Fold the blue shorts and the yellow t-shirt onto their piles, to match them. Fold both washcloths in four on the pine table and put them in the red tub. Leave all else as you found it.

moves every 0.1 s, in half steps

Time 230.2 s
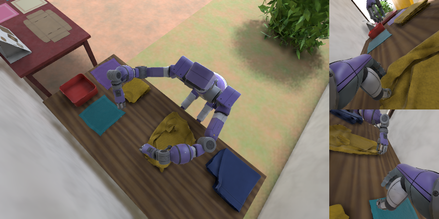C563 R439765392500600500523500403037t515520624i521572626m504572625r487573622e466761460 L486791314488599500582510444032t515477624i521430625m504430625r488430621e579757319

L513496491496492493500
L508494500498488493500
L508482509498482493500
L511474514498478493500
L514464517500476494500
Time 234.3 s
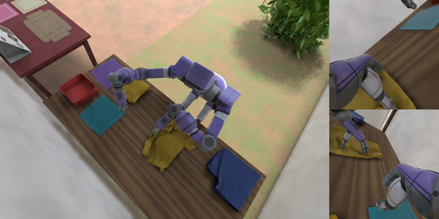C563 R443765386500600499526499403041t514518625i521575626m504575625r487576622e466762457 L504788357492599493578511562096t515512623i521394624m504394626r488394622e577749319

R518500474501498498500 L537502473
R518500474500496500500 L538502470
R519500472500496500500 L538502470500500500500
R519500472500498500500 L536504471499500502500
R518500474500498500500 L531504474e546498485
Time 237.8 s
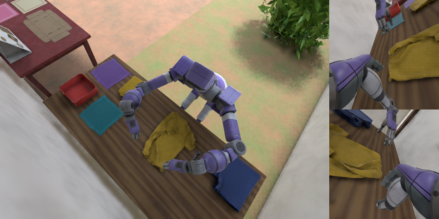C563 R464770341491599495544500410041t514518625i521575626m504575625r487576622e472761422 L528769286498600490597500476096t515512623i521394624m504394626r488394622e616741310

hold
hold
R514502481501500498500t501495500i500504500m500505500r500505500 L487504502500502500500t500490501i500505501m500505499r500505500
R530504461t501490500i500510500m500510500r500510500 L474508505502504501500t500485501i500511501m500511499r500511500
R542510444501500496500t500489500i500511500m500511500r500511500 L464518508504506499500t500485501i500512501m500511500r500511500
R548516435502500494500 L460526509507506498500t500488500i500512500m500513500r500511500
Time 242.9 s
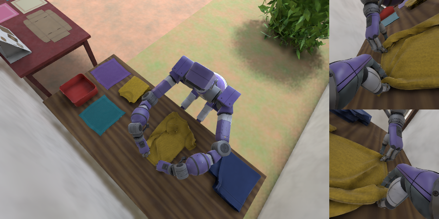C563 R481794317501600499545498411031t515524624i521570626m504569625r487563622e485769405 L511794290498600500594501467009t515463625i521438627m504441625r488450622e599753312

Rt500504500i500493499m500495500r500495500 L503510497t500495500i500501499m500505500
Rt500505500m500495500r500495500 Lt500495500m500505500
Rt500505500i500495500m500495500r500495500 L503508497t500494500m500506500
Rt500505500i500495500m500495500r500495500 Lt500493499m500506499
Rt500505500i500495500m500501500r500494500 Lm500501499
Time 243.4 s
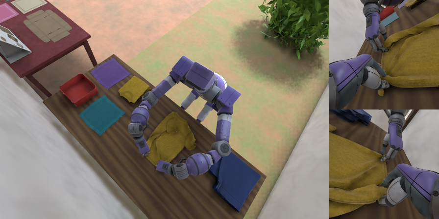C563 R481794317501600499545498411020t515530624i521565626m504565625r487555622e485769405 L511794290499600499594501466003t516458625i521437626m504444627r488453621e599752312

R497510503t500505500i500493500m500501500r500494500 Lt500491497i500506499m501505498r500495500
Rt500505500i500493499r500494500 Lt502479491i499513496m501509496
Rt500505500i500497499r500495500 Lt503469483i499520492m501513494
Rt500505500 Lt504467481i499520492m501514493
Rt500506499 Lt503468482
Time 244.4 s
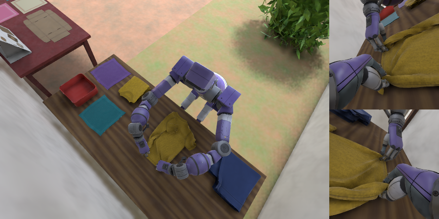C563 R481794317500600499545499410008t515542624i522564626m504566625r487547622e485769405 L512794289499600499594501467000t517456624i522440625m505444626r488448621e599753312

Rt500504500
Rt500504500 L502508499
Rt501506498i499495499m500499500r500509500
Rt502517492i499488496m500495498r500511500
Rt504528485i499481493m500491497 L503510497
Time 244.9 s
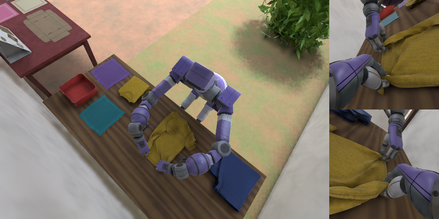C563 R481794317500600499545499411002t515547623i521563625m504566624r487556622e485769405 L512794290499600499594501467000t517456624i522440625m505444626r488448621e599753312

Rt504529483i499479492m500490497
R498508501
L502508499
hold
R499510504
hold
L503510497
hold
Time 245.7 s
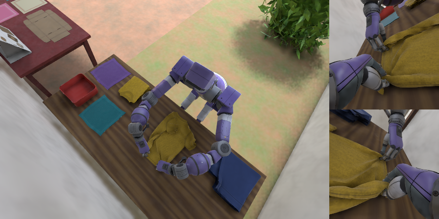C563 R481794317500600499545499410001t515548623i523563625m503565625r487558622e485769405 L512794290499600499594501467000t517456624i523440625m505444626r488448621e599753311

hold
hold
hold
R497510503 L502508499
hold
hold
L503510497
hold
R497510503
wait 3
R497510503
hold
L502508499
hold
hold
L501510496
hold
hold
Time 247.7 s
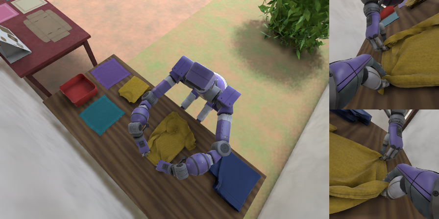C563 R481794317500600499545499411001t515548623i523563625m503565625r487558622e485769405 L512794289499600499594501467000t517456624i523440625m505444626r488448621e599753312

hold
R493506504504500501500 L498506499
R488502507 L495504503501500496500
R483502509504500501500 L490502505
R482502511 L485500508
R481502513 L482500511
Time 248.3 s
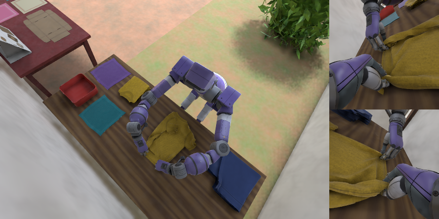C563 R478794319500600500545500411001t515548623i523563625m503565625r487558622e484768406 L510794291500600500594500467000t517456624i523440625m505444626r488448621e596752312

R480502513 L482502511
R482502511 L485502510501500498500
R489504507 L489502507
R494504505 L494502505
hold
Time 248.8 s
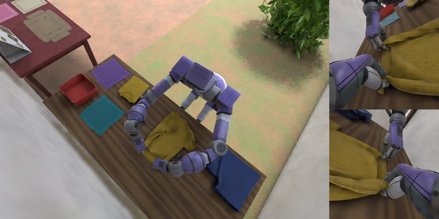C563 R475794321500600500545500411001t515548623i523563625m503565625r487558622e482768408 L506794293501600500594499467000t517456624i523440625m505444626r488448621e593752313

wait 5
R500502500t504523487i497484494m501493497r500503500
R500500500t502501497i498497498m501501499r500510500
R500498500t501476501i499512500m500511500r500518500
R501496498t502472502i500518500m500515501r501515500
R501494498t500465501i500519500m500515501r501511500
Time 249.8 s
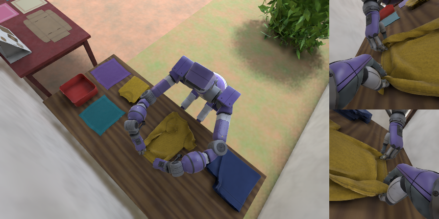C563 R475793322500600501545501411027t516531624i521572625m504574625r487573622e482768408 L506794293501600500594499467000t517456624i523440625m505444626r488448621e593752313

R501492498t499481500i500511500r500508500
Rt499492500i500503500m500502500
R500496500i500499500m500499500
Ri500498500m500498500
hold
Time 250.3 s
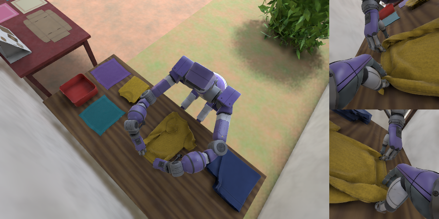C563 R475792322500600501545501411052t515513624i521581625m504581625r487581622e482767407 L506794293501600500594499467000t517456624i523440625m505444626r488448621e593752313

hold
R500480500
R498460501498502499500
R496444505
R493442510500504500500
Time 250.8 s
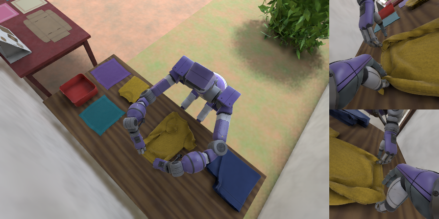C563 R474783322500600500544500410052t515513624i521580625m504580625r487581622e481764407 L506794293501600500594499467000t517456624i523440625m505444626r488448621e593752313

R489442517500508500500
R483452528500514500500
R475456543500516500500
R470464552500516500500
R464470566500516500500
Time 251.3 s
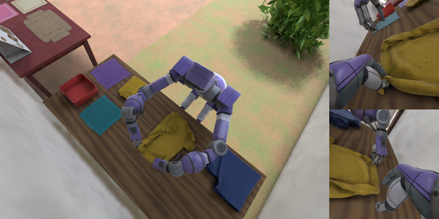C563 R468771333499600499531500405052t515513624i521580625m504580625r487581622e476761413 L506794293501600500594499467000t517456624i523440625m505444626r488448621e593752313

R460478572501516498500
R464486565501514498500
R474494546500508500500
R487498523502504501500
hold
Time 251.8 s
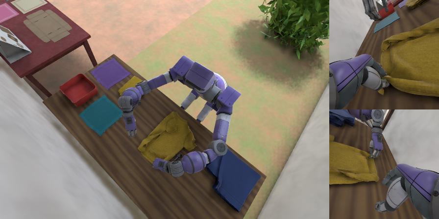C563 R461768346500600500522500403052t515513624i521580625m504580625r487581622e471763425 L506794293501600500594499467000t517456624i523440625m505444626r488448621e593752313

R500500500
hold
L500500500498500499500
L498492499497500497500
L495484503495502494500
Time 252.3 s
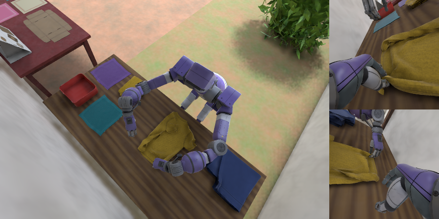C563 R461768346500600500523500403052t515513624i521580625m504580625r487581622e471763425 L506793293503600499594497466000t517456624i523440625m505444626r488448621e593751313

L491474508492504493500
L488468511488506490500
L486468513487506488500
L481472515487508486500
L478478518486508483500
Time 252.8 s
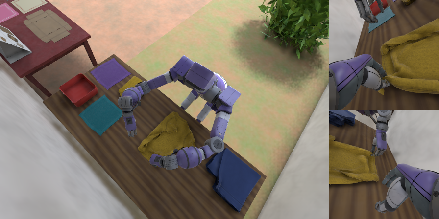C563 R461768346500600500523500403052t515513624i521580625m504580625r487581622e471763425 L503785296513598488591483462000t517456624i523440625m505444626r488448621e586745315

L477484522484508483500
L477494522486508485500
L475502522486508485500e462480524
L474510524484508485500
L474514524483506487500
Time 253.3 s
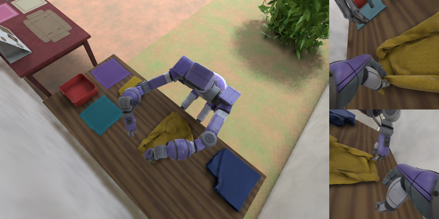C563 R461768346500600500523500403052t515513624i521580625m504580625r487581622e471763425 L496785302526593472584465459000t517456624i523440625m505444626r488448621e574739321

L477522520487506488500
L480524517490504491500
L486522513493502494500
L491518510495502496500
L494510505
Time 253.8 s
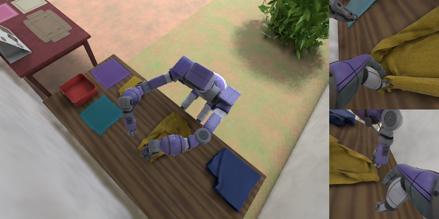C563 R461768346500600500523500403052t515513624i521580625m504580625r487581622e471763425 L492790305531588465580456460000t517456624i523440625m505444626r488448621e567740326

hold
hold
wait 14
L505500497502502501500
L509502492505502504500
L514504487508502507500
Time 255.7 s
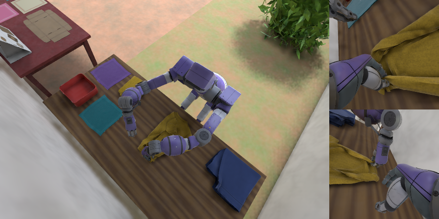C563 R461768346500600500523500403052t515513624i521580625m504580625r487581622e471763425 L493790304529589466581458458000t517456624i523440625m505444626r488448621e568741325

L517506484508502509500
L514504487508502509500
L509504490
L506502495
L502500499502500501500
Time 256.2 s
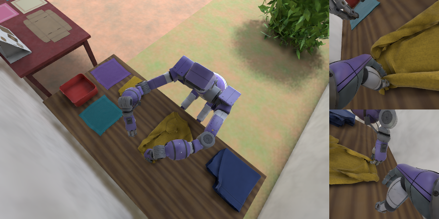C563 R461768346500600500523500403052t515513624i521580625m504580625r487581622e471763425 L496792302524592470582464455000t517455624i523440625m505444626r488448621e573743321

hold
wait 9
Lt502469483m500513494
Lt501479489i498511495m499506496r500495501
Lt499504498i498497499m499492499r499484501
Lt498522500i499486500m499482499r500481500
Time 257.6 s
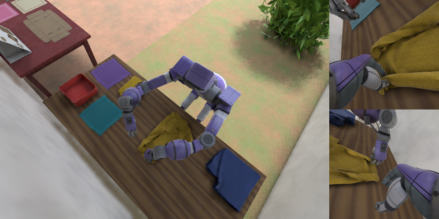C563 R461768346500600500523500403052t515513624i521580625m504580625r487581622e471763425 L496791302524593471582465455000t517456623i522439624m504443625r487443622e573743321

Lt498528501i499484501m500484500
Lt499526501i500486501m500486500r501490500
Lt499512500i500494500r500493500
Lt500503500i500498500m500497500
hold
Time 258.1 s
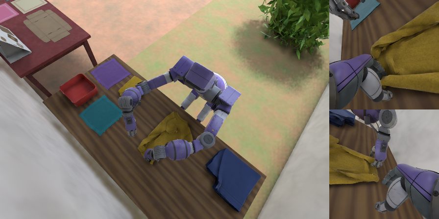C563 R461768346500600500523500403052t515513624i521580625m504580625r487581622e471763425 L496791302524593471582465455045t515484624i521424625m504424625r488424622e573743321

hold
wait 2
L498500499
hold
L499498502
L499498502
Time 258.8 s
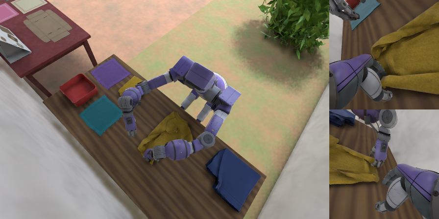C563 R461768346500600500523500403052t515513624i521580625m504580625r487581622e471763425 L496791302524593471582465455044t515483624i521424625m504424625r487423622e573743321

L500498500499498502500
L498500499
L498500499
hold
hold
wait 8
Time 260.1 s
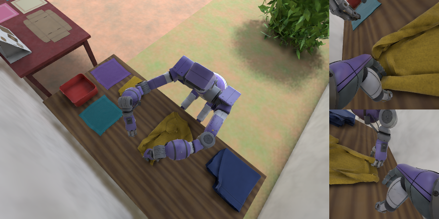C563 R461768346500600500523500403052t515513624i521580625m504580625r487581622e471763425 L495791302523593471583466456044t515483624i521424625m504424625r487423622e573743321

L502476501503502503500
L504452501507502506500
L516442503510506507500e520474489
L530448505512510508500
L557456504514512508500
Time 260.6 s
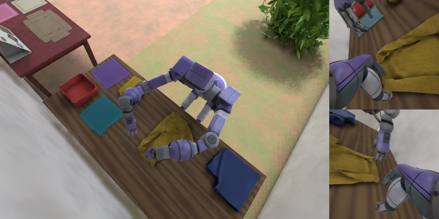C563 R461768346500600500523500403052t515513624i521580625m504580625r487581622e471762425 L499780303517596476582473450044t515483624i521423625m504424625r487423622e578739319

L584466506514514508500
L599476511514514508500
L602484516515514506500
L596494520515514505500e599512481
L588502526513514504500
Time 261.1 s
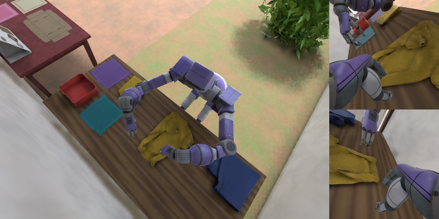C563 R461768346500600500523500403052t515513624i521580625m504580625r487581622e471763425 L523774307507599487576487437044t515483624i521423625m504424625r487423622e605742310

L585506531513514504500
L585512536512514503500
L585516538512514503500
L580520538512514501500
L571530536510514501500
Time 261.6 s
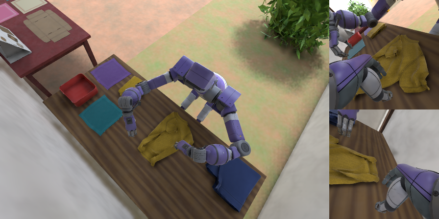C563 R461768346500600500523500403052t515513624i521580625m504580625r487581622e471763425 L546777317501600496567496426044t515483624i521423625m504424625r487423622e628747311

L562538531508512502500e566510515
Re498496506 L544540521506508502500
L527534514502506499500
L512522508
hold
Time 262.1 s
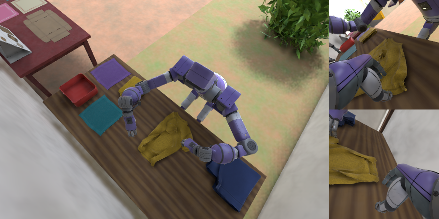C563 R461768346500600500523500403052t515513624i521580625m504580625r487581622e471762425 L556786322500600499562499421044t515483624i521423625m504424625r487423622e639749314

hold
L500500500
hold
L502506501
L502514499
L503522497
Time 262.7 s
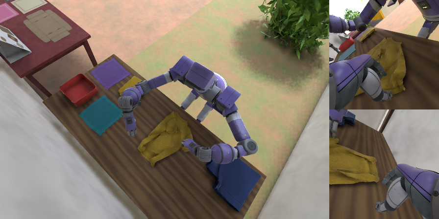C563 R461768346500600500523500403052t515513624i521580625m504580625r487581622e471762425 L557788322500600500562500421044t515483624i521423625m504424625r487423622e640750314

L503526497
L502522499
L502516499502498501500
hold
hold
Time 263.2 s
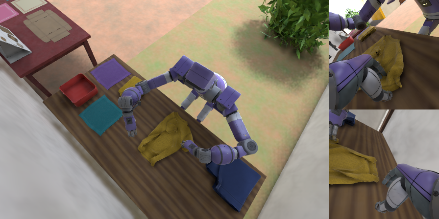C563 R461768346500600500523500403052t515513624i521580625m504580625r487581622e471762425 L557792322500600501563500422044t515483624i521423625m504424625r487423622e641751315

hold
L500502500
L500504500
L500506500
L500506500
L500506500
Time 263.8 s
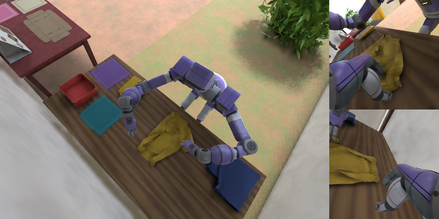C563 R461768346500600500523500403052t515513624i521580625m504580625r487581622e471762425 L557793322500600501563500422044t515483624i521423625m504424625r487423622e641752315

L500506500
L500506500
L500506500
L500506500
L502508501i500501500
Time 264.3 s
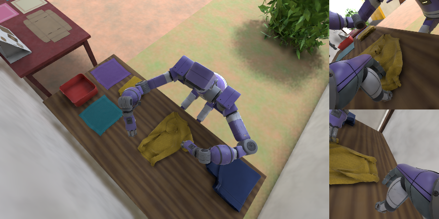C563 R461768346500600500523500403052t515513624i521580625m504580625r487581622e471762425 L557795322500600501563501422044t515483624i521424625m504424625r487423622e641752315

hold
L500506500
Lm501499501
Li500500501
Lt500499500
Lt500495500i500505500m500504500r500505500
Li500506500m500505500
Lt500495500i500506500r500505500
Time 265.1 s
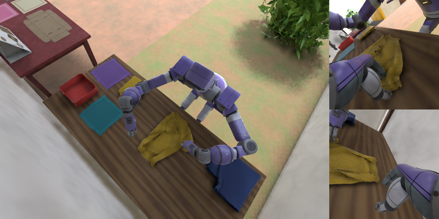C563 R461768346500600500523500403052t515513624i521580625m504580625r487581622e471762425 L557795322499600501563501422036t515479624i521427626m504428625r487428622e641752315

Lt500496500i500506500m500504500r500505500
L502506499t500496500i500506500m500504500r500505500
Lt500496500i500507500m500504500r500505500
Lt500496500i500507500m500504501r500505500
Lt500496500i500507499m500504500r500505500
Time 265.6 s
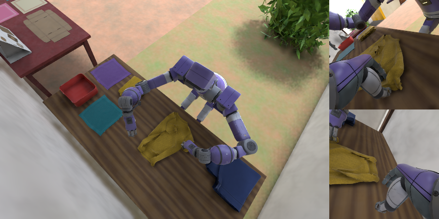C563 R461768346500600500523500403052t515513624i521580625m504580625r487581622e471762425 L557794322500600501563501422024t515474625i521434626m504434625r487435622e641752315

Lt500495500i500508499m500505500r500505500
Lt500495500m500505500r500505500
L501506498498500499500t500495500i500505500m500504500r500505500
Lt500495500i500505500m500504500r500505500
Lt500495500i500505500m500504500r500505500
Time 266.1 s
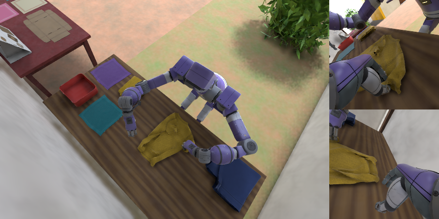C563 R461768346500600500523500403052t515513624i521580625m504580625r487581622e471762425 L557794322499600501563501422010t515467625i521442626m504441625r487442622e641752315

Lt500495500i500506500m500504501r500505500
Lt500495500i500506500m500504501r500505500
Lt500494500i500503500m500505500r500506500
L502506499t500494500i500500499m500505500r500506500
Lt500493499m500506499r500505500
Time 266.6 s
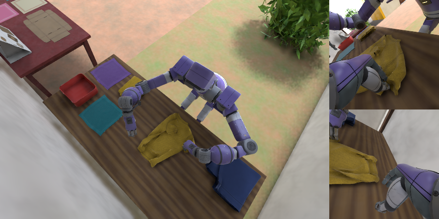C563 R461768346500600500523500403052t515513624i521580625m504580625r487581622e471762425 L557794322499600501563501422001t515462626i521445626m504447626r487451622e641752315

Lt500491499
Lt501491497i500504499m500502499
L501506498t502479492i499512496m500506497
Lt504467483i498519492m501510494
Lt504463481i498521491m501512494
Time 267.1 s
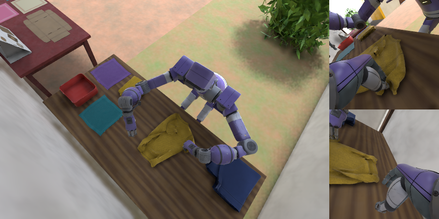C563 R461768346500600500523500403052t515513624i521580625m504580625r487581622e471762425 L557794322500600500563501422000t514460625i517445625m505447625r487453622e641752315

Lt505464481
hold
hold
hold
hold
hold
hold
hold
hold
hold
L502508501
hold
L502506501
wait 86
L499494502499500498500
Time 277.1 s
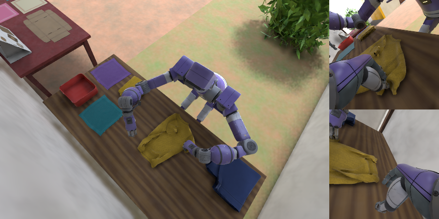C563 R461768346500600500523500403052t515513624i521580625m504580625r487581622e471762425 L557794322500600500563500422000t516460625i522446626m505448625r487453622e641752315

L498480506497500497500
L492464512497500497500
L489454517495498496500
L484452520493498494500
L481456523492498493500
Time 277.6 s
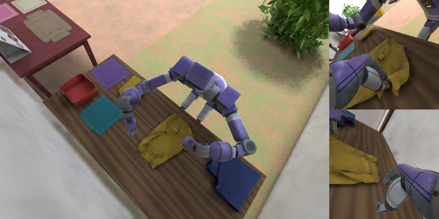C563 R461768346500600500523500403052t515513624i521580625m504580625r487581622e471762425 L554784326504600495563494423000t516460625i522446626m505448625r487453622e637749313

L477458529492496493500
L475462534493496494500
L473470536492496493500
L470478537490496491500e455474491
L466484538490496491500e444478492
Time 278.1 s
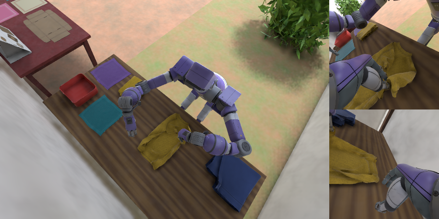C563 R461768346500600500523500403052t515513624i521580625m504580625r487581622e471762425 L547775335512598487566483427000t516460625i522446626m505448625r487453622e626744311

L465488540490494491500e439482494
L465492542490494491500e436480498
L464494544490496491500
L463502541488496490500
L466514536488496490500
